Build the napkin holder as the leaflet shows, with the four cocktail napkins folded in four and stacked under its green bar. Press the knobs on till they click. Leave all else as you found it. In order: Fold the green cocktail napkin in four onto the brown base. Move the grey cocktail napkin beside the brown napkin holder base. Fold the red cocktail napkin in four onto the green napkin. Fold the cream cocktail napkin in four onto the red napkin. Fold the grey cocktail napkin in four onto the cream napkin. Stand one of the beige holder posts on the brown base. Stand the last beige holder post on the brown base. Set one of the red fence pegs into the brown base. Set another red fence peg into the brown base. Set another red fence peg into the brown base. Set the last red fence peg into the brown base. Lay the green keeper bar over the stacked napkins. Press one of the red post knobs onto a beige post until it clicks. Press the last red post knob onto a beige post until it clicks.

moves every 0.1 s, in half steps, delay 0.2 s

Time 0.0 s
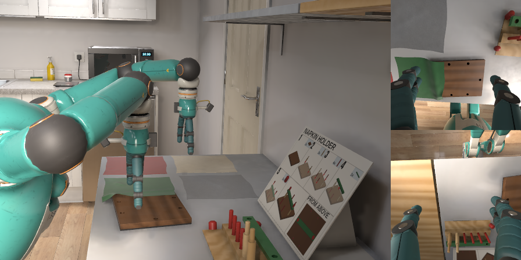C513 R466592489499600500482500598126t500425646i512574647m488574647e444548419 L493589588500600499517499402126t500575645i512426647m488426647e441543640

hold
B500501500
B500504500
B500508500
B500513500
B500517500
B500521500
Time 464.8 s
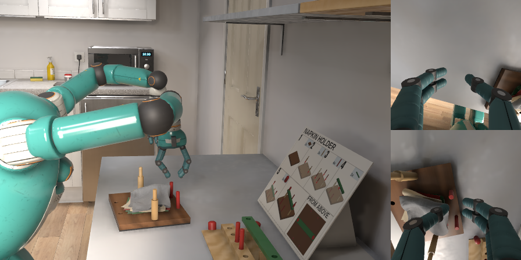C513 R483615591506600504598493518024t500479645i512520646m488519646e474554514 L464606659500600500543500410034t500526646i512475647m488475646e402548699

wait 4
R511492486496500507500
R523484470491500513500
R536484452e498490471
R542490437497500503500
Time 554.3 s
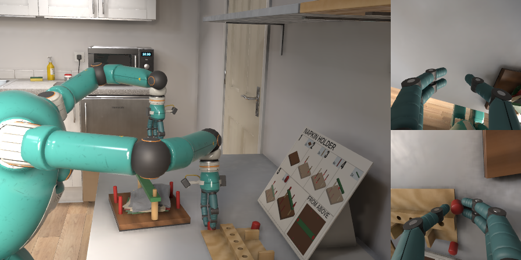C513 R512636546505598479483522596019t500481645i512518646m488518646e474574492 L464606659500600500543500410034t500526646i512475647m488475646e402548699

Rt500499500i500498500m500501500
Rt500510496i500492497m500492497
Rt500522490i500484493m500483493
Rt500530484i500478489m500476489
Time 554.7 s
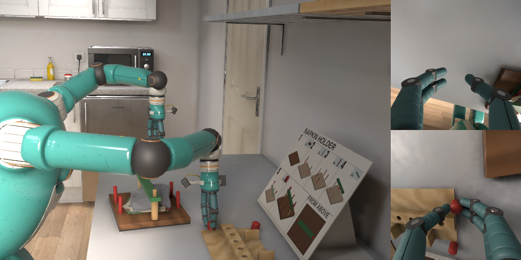C513 R512636546505598479483522596017t500482645i512515647m488516647e474574492 L464606659500600500543500410034t500526646i512475647m488475646e402548699

Rt500528484
Ri500477490m500476489
Rt500527485i500478490
Rt500525487i500480491m500477490
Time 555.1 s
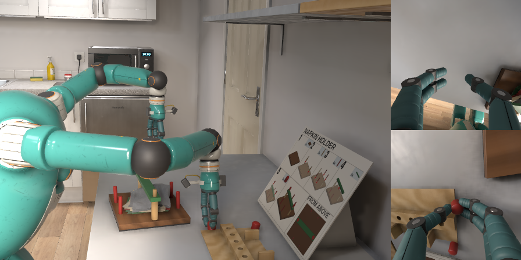C513 R512636546505598479483522596012t500485644i512514646m488515646e474574492 L464606659500600500543500410034t500526646i512475647m488475646e402548699

Rt500519491i500484494m500482493
hold
R500498500
R500494500
R501490502
R499488502
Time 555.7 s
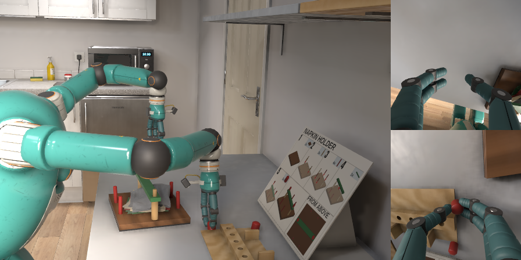C513 R512636546505598479483522596012t500485644i512514646m488515646e474574492 L464606659500600500543500410034t500526646i512475647m488475646e402548699

R497486503
R495484506
R492478509502500501500
R489468514507500502500
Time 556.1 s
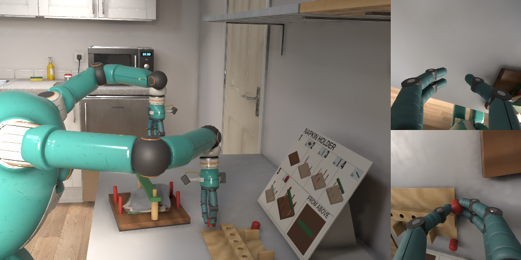C513 R512634546505598479483522596012t500485644i512514646m488515646e474573492 L464606659500600500543500410034t500526646i512475647m488475646e402548699

R486460515509500502500
R482454518509500503500
R479454521509500503500
R476454526509500503500
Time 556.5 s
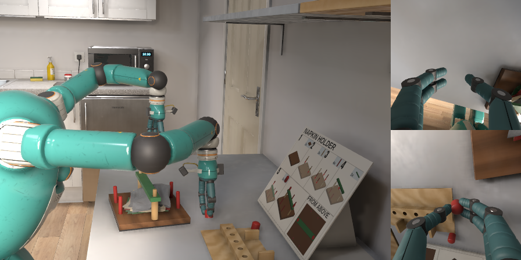C513 R510627549505598483483518597012t500485644i512514646m488515646e473571492 L464606659500600500543500410034t500526646i512475647m488475646e402548699

R469458530509500503500
R462460534509500503500
R458462540507500502500e502482514
R455464545507500502500e503482516
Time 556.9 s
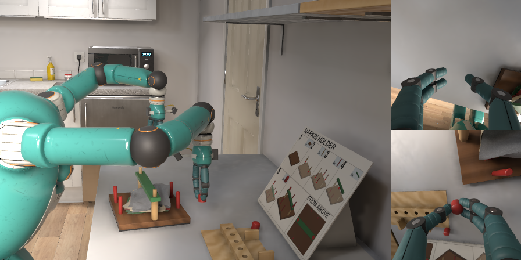C513 R503616555502600491482509598012t500485644i512514646m488515646e473567492 L464606659500600500543500410034t500526646i512475647m488475646e402548699

R451466546509500502500e501482518 Le498500501
R451466546509500502500
R451464546509500502500
R449474546507500504500
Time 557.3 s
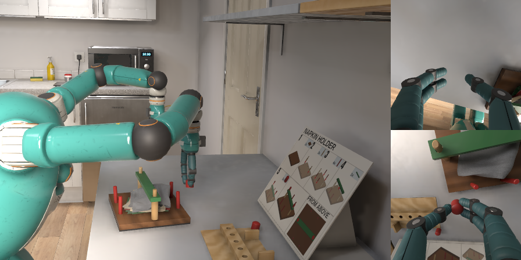C513 R494610564501600495482505598012t500485644i512514646m488515646e474564495 L463606659500600500543500410034t500526646i512475647m488475646e402549699

R448474549507500504500
R446480551507500502500
R446484551506500500500
R446488551507500502500
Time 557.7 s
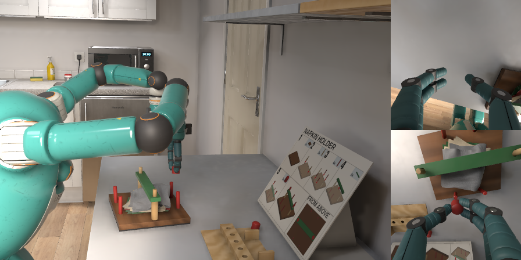C513 R483603574499600501482499598012t500485644i512514646m488515646e474561501 L464606659500600500543500410034t500526646i512475647m488475646e402548699

R446490551507500502500
R444492552507500502500e500490542
R446492549505500503500e498488542
R451492546505500503500e497492540
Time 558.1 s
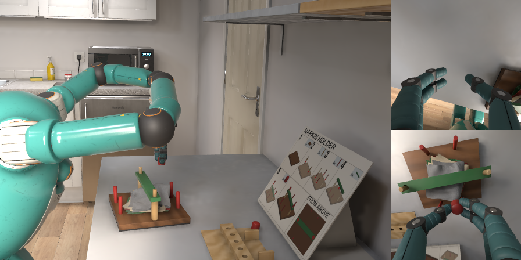C513 R472600585499600506482494598012t500485644i512514646m488515646e475560509 L464606659500600500543500410034t500526646i512475647m488475646e402548699

R459494539
R467502531502500501500
R476504524t500518492i500484493m500481492
R482504518502500499500
